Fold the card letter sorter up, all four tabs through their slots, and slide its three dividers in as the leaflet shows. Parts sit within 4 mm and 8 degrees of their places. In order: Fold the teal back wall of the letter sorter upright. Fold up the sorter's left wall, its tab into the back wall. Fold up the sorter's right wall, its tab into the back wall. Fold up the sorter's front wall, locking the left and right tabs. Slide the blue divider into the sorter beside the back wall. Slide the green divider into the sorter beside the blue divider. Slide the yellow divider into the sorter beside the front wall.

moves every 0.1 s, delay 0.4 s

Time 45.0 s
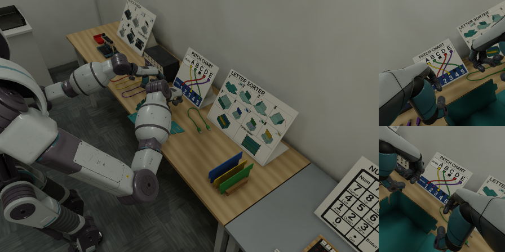C544 R482730527497599512564492576023t524528633i525589635m508555592e458701387 L457726562525597505421523443006t524461633i526423635m508446593e316711516

R522518481498482498500e520480481 L501508491495494503500
R521526483499484498500e515484484 L501510492496495503500
R514537488500490499500 L501511495497497502500
R507543493500496500500 L500510498498499501500
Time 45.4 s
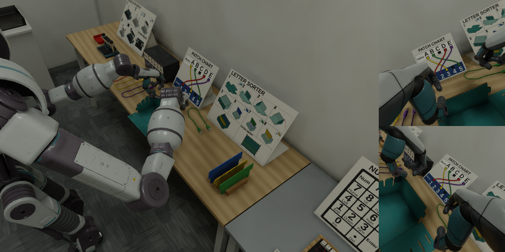C544 R492733518500600508538492592023t524528633i525589635m508555592e468694377 L457727557519598496427511433006t524461633i526422636m508446593e322713511

R501539497 L499511500
R500527500 L500510500
R499519500 L500510499
R498516500 L500510499
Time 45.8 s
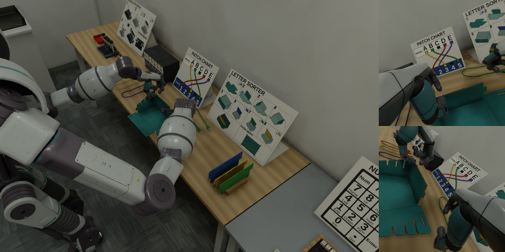C544 R500746511501600507520493598023t524528633i525589635m508555592e474688371 L458731554516598492431505428006t524461633i526422636m508446593e325715508

R499508500 L500506500
hold
hold
R500503500t500499501 Lt500498500i500502500
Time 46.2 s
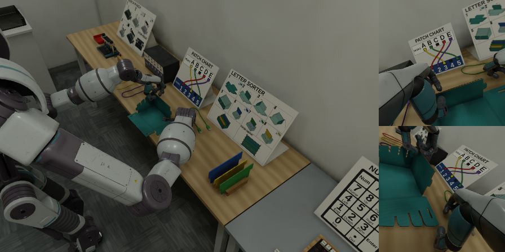C544 R500757511501600506520493598023t524528633i525589635m508555592e470691372 L457736554516598491431505428006t524461633i526422636m508446593e325715507

Lt500494500i501505500
Li501505500
Rt501498501 L499503500i501505500
Lt500497500i500505500
Li500505500
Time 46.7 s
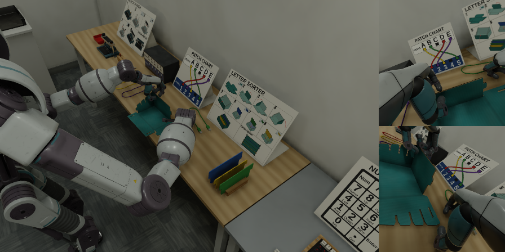C544 R500757511501600506520494598023t524529633i525589635m508555592e470691373 L458736554516598492431505428005t524460633i526424636m508446592e324715507

Lt500497500i501505500
Rt500497502 L500505500t500499499i500502499m500500501
L500507500t501493495i501507495m500500498
L499510499t502485491i503513490m500500496
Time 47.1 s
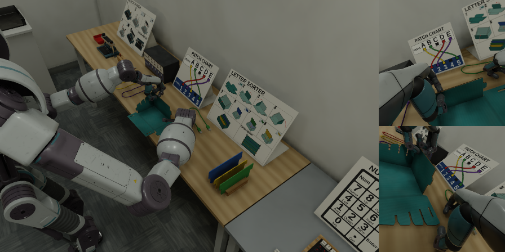C544 R500758511501600506520494598023t524529632i525589635m508555592e470691373 L457736554516598492431505428000t524454633i527430636m508446592e324715507

L499511499t503481489i504517489m500500496
L499512499m500500496
L499512499t503481490i504518489m500500496
L499513499m500500496
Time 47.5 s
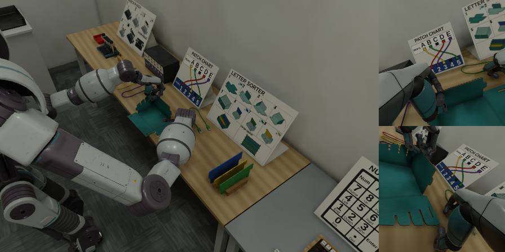C544 R500757511501600506520494598023t524528633i525589635m508555592e470691373 L458736554516598492431505428000t524453633i528434635m508445590e324715506

L499514499m500500496
Rt501496502
L499514499m500499497
hold
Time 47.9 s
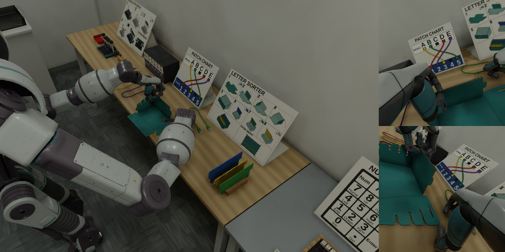C544 R500757511501600506520494598023t524529633i525589635m508555592e470691373 L457737554517598492431506428000t524452631i528433634m508445584e324716506

hold
hold
R498502503t501495502
R494500506
R492500508
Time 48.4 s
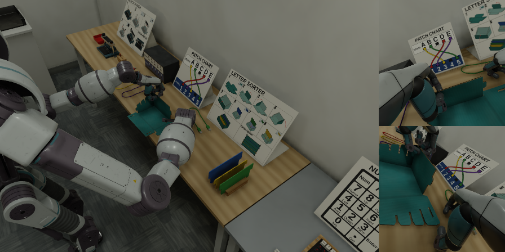C544 R500757511501600506520494598023t524528633i525589635m508555592e470691373 L457737554517598492431506428000t524452631i528433634m509444579e324716506

R494500508 L499514499
R497500507t502500501
R498501505t502501501
R499499504t502503500
R499496504t503504499
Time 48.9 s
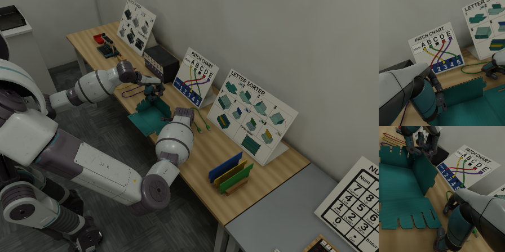C544 R498757513501600506520494598027t524524634i525589635m508555592e469692374 L457737554517598492431506428000t524452631i528433634m509444579e324716506

R499491504t503505498 L499515499
R498486505t503506498
R498484506t504506497
R498483506t504507497
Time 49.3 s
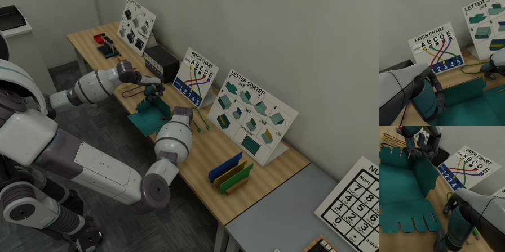C544 R497757514501600506520494598028t523523635i525589635m508555592e469692375 L457737554517598492431506428000t524452631i528433634m509444579e324716506

R497483507
R497484507500500500500t503507498 L499516499
R498489506
hold
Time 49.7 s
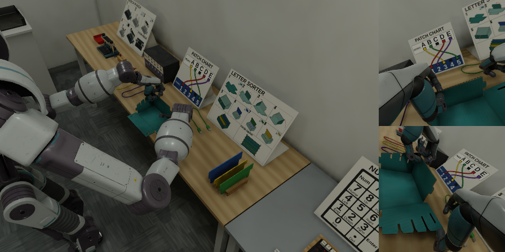C544 R497751514502600507519493598027t523524635i525589635m508555592e470691374 L457737554517598492431506428000t524452631i528433634m509444579e324716506

Rt501504499
Rt500504499
hold
R503500501
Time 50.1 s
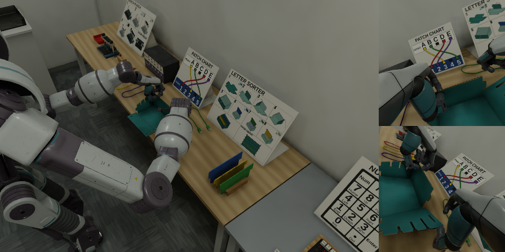C544 R495745516502600507519493598024t526528633i525589635m508555592e471690375 L457737554517598492431506428000t524452631i528433634m509444579e324716506

R508499497t500502500
R512507494t499502500
R512522493t499500501
R508531494t499498501
R505528497t499497501
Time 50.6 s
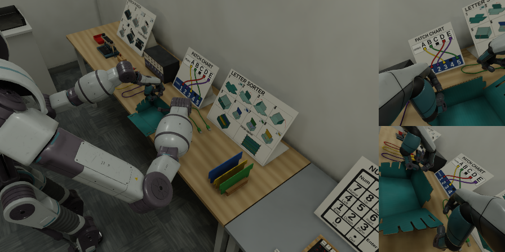C544 R495745516502600507519493598022t526530632i525589635m508555592e471690375 L457737554517598492431506428000t524452631i528433634m509444579e324716506

R500519503
R495509509
R494499510t500499500
R496490507
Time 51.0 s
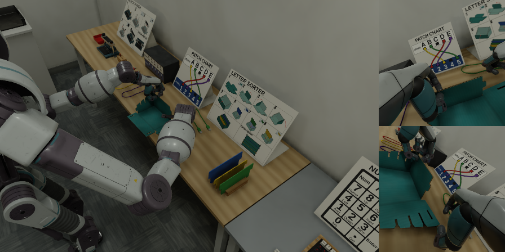C544 R500753512501600507519493598021t525530633i525589635m508555592e471691373 L457737554517598492431506428000t524452631i528433634m509444579e324716506

R497484505
R497481505
R496480507502500500500
R495479509506502499500
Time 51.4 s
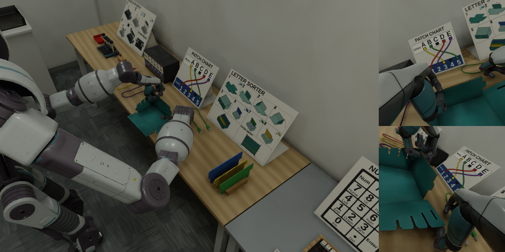C544 R498756515501600507519493598023t524528633i525589635m508555592e469692376 L457737554517598492431506428000t524452631i528433634m509444579e324716506

R494480510509504498500
R493481511510505498500
R492482512510506498500t500500499
R490485514509507497500
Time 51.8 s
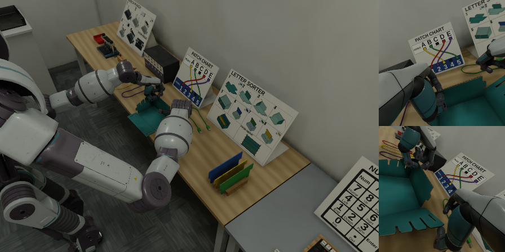C544 R496746517502600510520490598024t524528634i525589635m508555592e470691376 L457737554517598492431506428000t524452631i528433634m509444579e324716506

R489488515509506497500
R489491515509505497500
R490496514507505498500t501500500
R492499513504503498500
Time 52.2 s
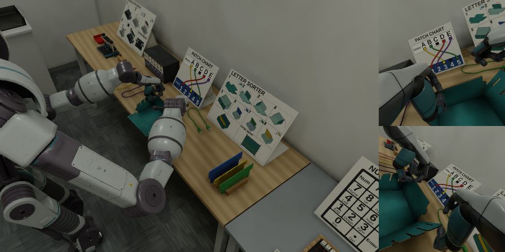C544 R493737522507597524527475593024t524527633i525589635m508555592e466696373 L457737554517598492431506428000t524452631i528433634m509444579e324716506

R493501512502502499500
R493502510e495504507
R493502510e498502507
R495501509e497502508
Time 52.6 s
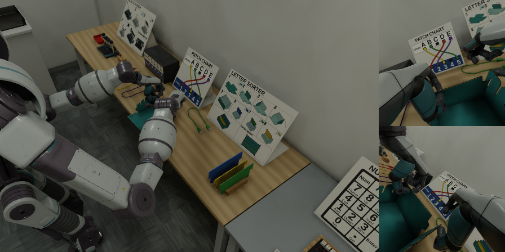C544 R489733527512594533532465588024t524527633i525589635m508555592e456703375 L457737554517598492431506428000t524452631i528433634m509444579e324716506

R495501508t500501501
R496501507
R497502506
R497502506t502501500
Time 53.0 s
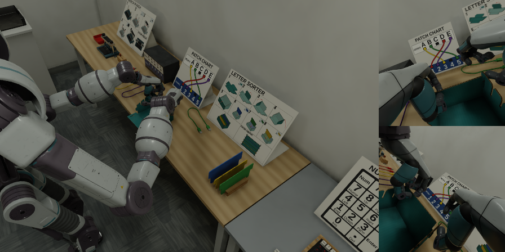C544 R485732532513593535534463586024t524527633i525589635m508555592e454705378 L457737554517598492431506428000t524452631i528433634m509444579e324716506

R497503506500500500500t504501500
R498502505t505502500
hold
Rt506502499 L499515499
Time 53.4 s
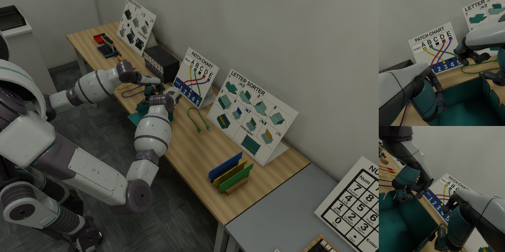C544 R484732534514593535533463587025t521527634i525589635m508555592e453705380 L457737554517598492431506428000t524452631i528433634m509444579e324716506

Rt507503499 L499516499
hold
R498498500t508503499
R500489493
R494482485501502500500
R480482477501504500500t504503499
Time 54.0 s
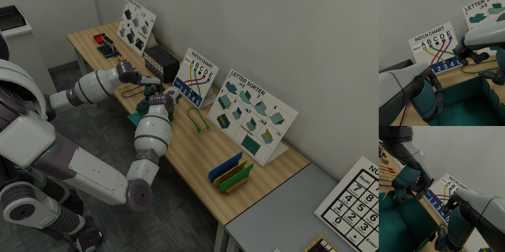C544 R484732534514593535533463587025t521527634i525589635m508555592e453705380 L457738554517598492431506428000t524452631i528433634m509444579e323716506

R467491473502505499500t498500500
R460502473503507498500t496499500
R457511473503509498500t496498500
R456514473504510498500e437524474
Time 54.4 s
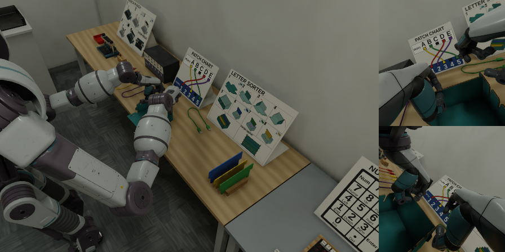C544 R483727531514592536533462586023t528529633i525589635m508555592e453705377 L457738554517598492431506428000t524452630i528433634m509444579e323716506

R456515475504509498500e434520475
R456517478503509497500e430517479
R458522487502508497500e431514488
R462527501502506498500
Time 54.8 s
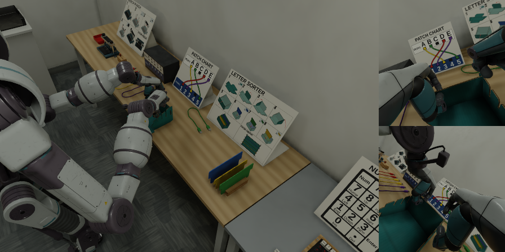C544 R466726518520590538541457581023t526528633i525589635m508555592e435715365 L457738554517598492431506428000t524452630i528433634m509444579e323716506

R469530513e461506508
R476531522e489503515
R483529525500501500500e507502517
R486525522e507502516 L500516499
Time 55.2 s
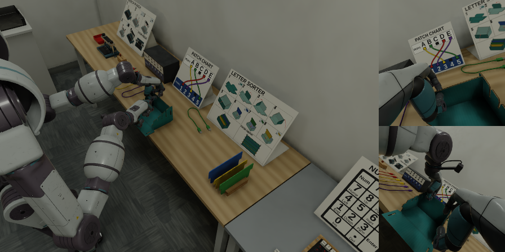C544 R450732509527588540548452573024t525528633i525589635m508555592e406722357 L457738554517598492431506428000t524452630i528433634m509444579e323716506

R491516514
R496507507
hold
hold
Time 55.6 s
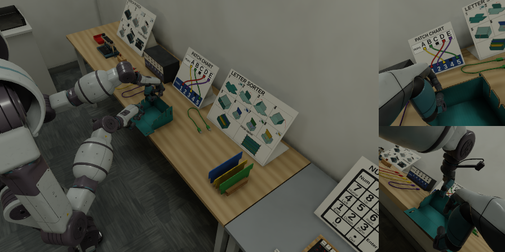C544 R436745517530587540551450570024t525528633i525589635m508555592e398724362 L457738554517598492431506428000t524452630i528433634m509444579e323716506

hold
R501512501
R500522501500501500500
R501524501
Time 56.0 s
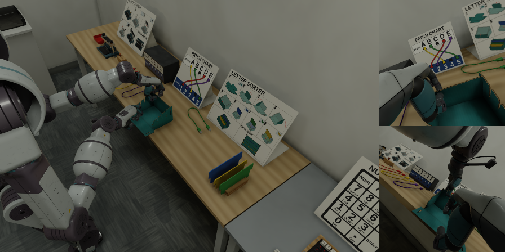C544 R434749520530587540551450570024t525528633i525589635m508555592e398725365 L457738554517598492431506428000t524452630i528433634m509444579e324716506

R503518502
R505512504
R506507505e506500504
R506501505e507499504
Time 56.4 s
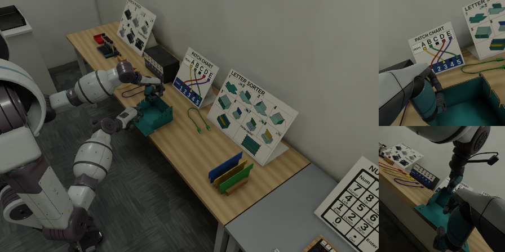C544 R434754520530587540552450570024t525528633i525589635m508555592e396725365 L457738554517598492431506428000t524452630i528433634m509444579e324716506

R504496503e504499503
R502490502499501500500e501500502
R502485501499502500500e500501503
R504481503499502501500t499500500e502501506
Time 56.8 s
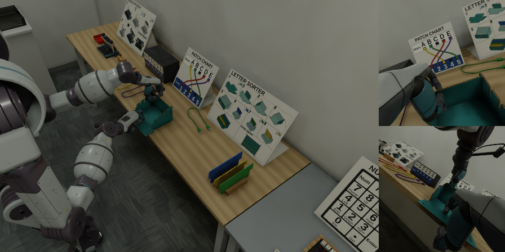C544 R435759521530586540551450569024t525528633i525589635m508555592e395725366 L457738554517598492431506428000t524452630i528433634m509444579e324716506

R506481505498503502500t499501500e505500509
R510481508497503502500e510499513
R512482510497502502500e520498515
R515487512497502502500t498503499e529497516
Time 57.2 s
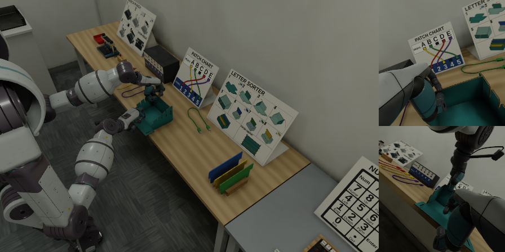C544 R436756522531587540552450569024t525527633i525589635m508555592e396725367 L457738554517598492431506428000t524452630i528433634m509444579e324716506

R515494512497503502500t498504499e524497516 L499517498
R516499512498502502500e514498515 L499517499
R515503511498501502500e508499513
R512504509e506499510
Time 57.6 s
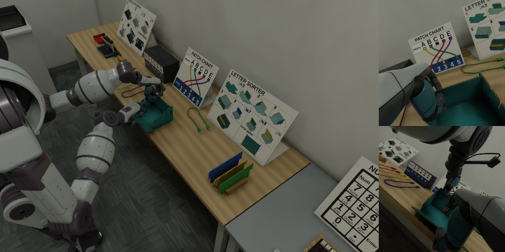C544 R438746523530589536556454568026t525526634i525589635m508555592e400724372 L457738554517598492431506428000t524451630i528433634m509444579e324716506

R510502508t500503499e505499507
R508501506t500504499e504499505 L499517499
R507501505e503500504
R506501505e503500504
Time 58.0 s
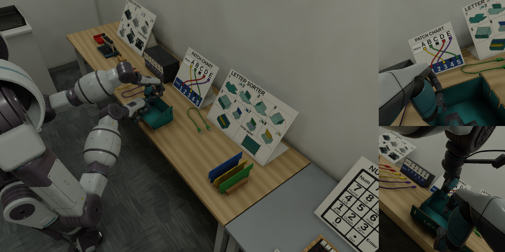C544 R444744527528591532560458568025t523527633i525589635m508555592e407724378 L457738554517598492431506428000t524451630i528433634m509444579e324716505

R506501505e503499504
R506500504e503499503
R505501504t501503500e503499502
Re502500502
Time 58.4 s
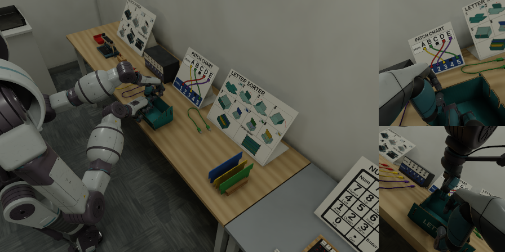C544 R446744529528591532560458568024t523527633i525589635m508555592e409723380 L457738554517598492431506428000t524451630i528432634m509444579e324716506

L499516499
R503502503t501505499
L499517499
L499515499t502487494i503515492
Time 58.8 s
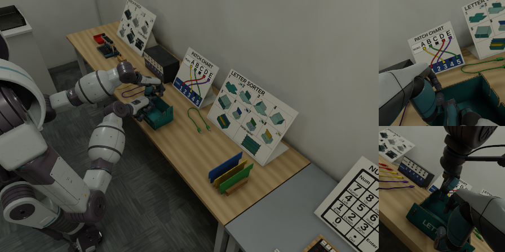C544 R447744530528591531560458568025t523527633i525589635m508555592e410723381 L457738554517598492431506428000t524451630i528433634m509444579e324716506

R500502501 L499510499t501495498i501505497
R498502499 L499504499t500501500i499500500
R496501497t501505498 L499502499i500499500
R494500496 Lt500502500i500499500
R492496494t501501499 Li500499500
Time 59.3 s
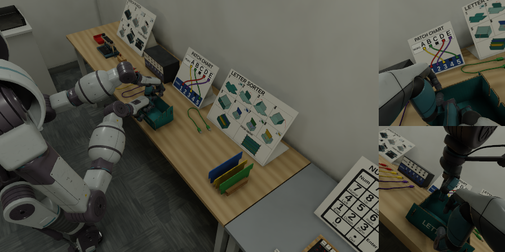C544 R448744530528591531560458568025t524527634i525589635m508555592e410723381 L457738554517598492431506428000t524451630i528433634m509444578e324716506

R492492492500501500500t500497501e499499494 Lt500503500i499497500
R494487489500502502500e510497493 Lt500508501i499490500m500500503
R497484487499502505500t499497501e521495492 L500501500t500512502i498488500m500504507
R503484485499503507500e525494493 L500490500t500512504i498489501m500501510
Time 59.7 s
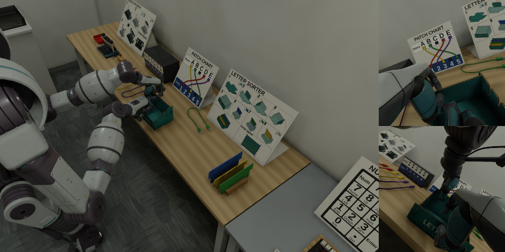C544 R446744529528591532560458568020t525532632i525589635m508555592e409724380 L457738554516598492431505428000t524453630i528431634m509444579e324716506

R510486484499505509500e518496494 L496479500t500507502i499494501m500499508
R513488484499505511500e510498495 L479477500502504499500m500499507
R513489486500505511500e505499497 L460483499504508498500
R512488486500505510500e504499498 L449488499505510498500
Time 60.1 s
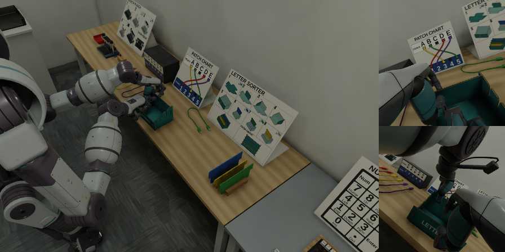C544 R443737525526591531562459567023t525529633i525589635m508555592e412723377 L457737554516598492431505428007t524461631i526422634m509445582e324716506

R512488485499506510500e504499498 L446491500505511497500
R514489485499506510500 L447493500505511497500
R515489486499505510500 L447494500505511498500
R515489486499505510500 L447493500505511498500
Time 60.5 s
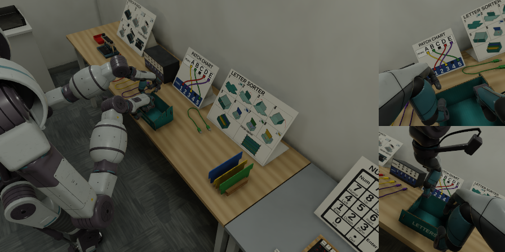C544 R448731518515594530572469562023t524528633i525589635m508555592e418721374 L449728554517598494427509432016t524467633i525416635m509446592e315714509

R514489485499505509500 L446493500505511497500
R513489485499506509500 L445493500505511497500
R513489486499506510500 L446493500505511497500
R512490488500505509500 L448493500505511498500e437450502
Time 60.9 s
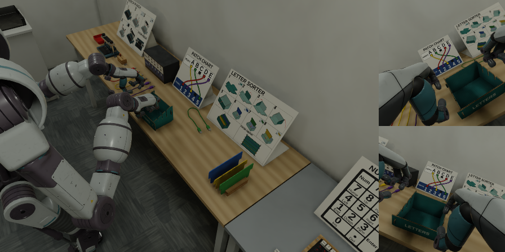C544 R453726512502596529581481555023t524528633i525589635m508555592e420721373 L426724554521598500418518445016t524468633i525416635m509446593e286707512

R511492489499504507500 L452494500505510498500e447459490
R509494490499503506500 L460495500504509498500e458466488
R507494493500502505500 L469496500503507499500
R503499496 L482499500
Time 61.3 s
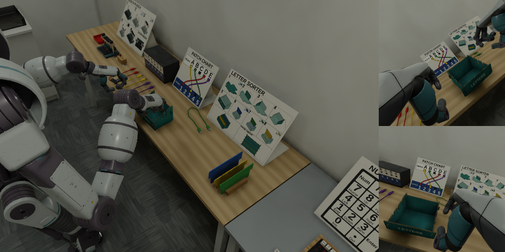C544 R459720505491595530587493548023t524528633i525589635m508555592e421721374 L403720554526596505411526461016t524468633i525416635m509446593e256690514

R502500499499501500500 L494500501500501500500
R501501500
hold
hold
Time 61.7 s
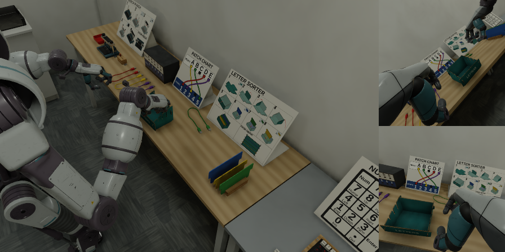C544 R462717501483594530590502544023t524528633i525589635m508555592e422720374 L386717554530595508408531475016t524468633i525416635m509446593e237674511

hold
L499500499
R498500499 L499499499
hold
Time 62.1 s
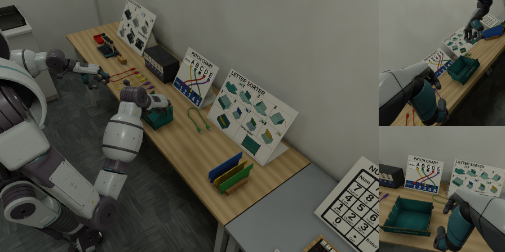C544 R463717501483594530590502544023t524528633i525589635m508555592e422720374 L385717554530595508408531476016t524468633i525416635m509446593e235672511

hold
hold
Rt500499501i499501502
Rt501493510i498509512
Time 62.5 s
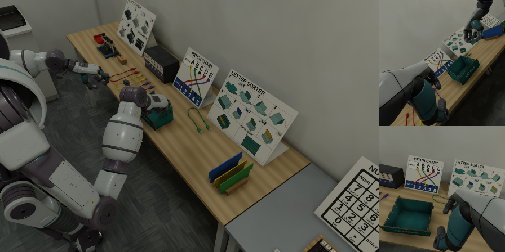C544 R463717501483594530590502544023t524528633i525589635m508555592e422720374 L384717554530595508408531476016t524468633i525416635m509446593e235672511

Rt501478519i497524518
Rt501467517i498532514
Rt499469507i499524505
Rt496482500
Ri500505499
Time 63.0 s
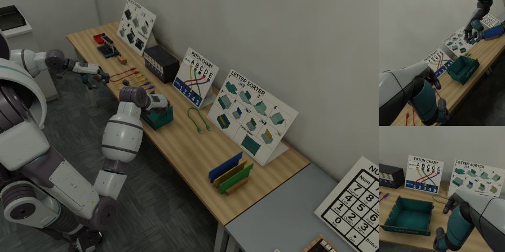C544 R462717501483594530590502544028t524526637i524592640m508555592e422720374 L384717554530595508408531476016t524468633i525416635m509446593e235672511

Rt498497499
Ri500503499
hold
Rt500499500
hold
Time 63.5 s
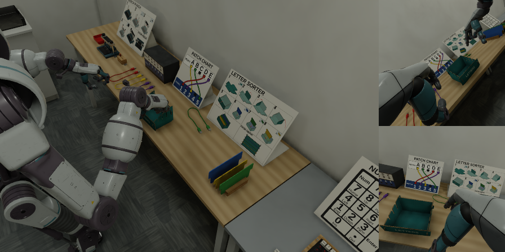C544 R462717501483594530590502544082t522488653i521626654m508555592e422720374 L384717554530595508408531476016t524468633i525416635m509446593e235672511

hold
R510501492500495500500t500508502i500497501
R520501484500490500500t500511502i500494502
R529501479500486501500t500513501i500491502
R533501476501484501500t500511500i500490501e536483466
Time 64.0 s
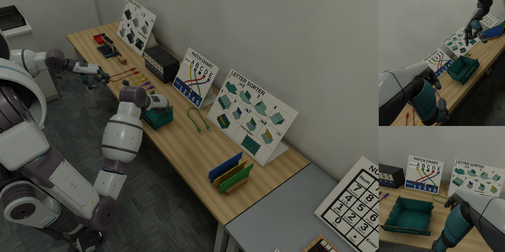C544 R462717501483594530590502544086t521486652i521629653m508555592e422720374 L384717554530595508408531476016t524468633i525416635m509446593e235672511

R534501475501484501500t500509500i500490500
R533502475501484501500t500509499i500491499
R533500475501483500500t500510500i500491500
R534501475500483500500t500511500i500490500
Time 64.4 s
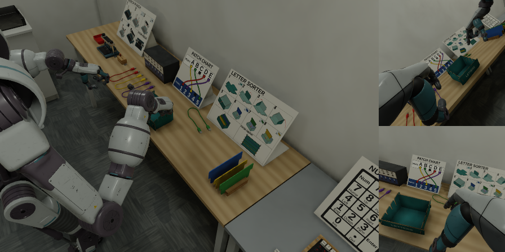C544 R469717495480594527584503555071t522497654i521623655m508555592e429717366 L384717554530595508408531476016t524468633i525416635m509446593e235672511

R535501475500484501500t500511500i500490500
R535502475501484501500t500509500i500489500
R534501475501483500500t500508500i500490500
R533501475501483500500t500508500i501489500
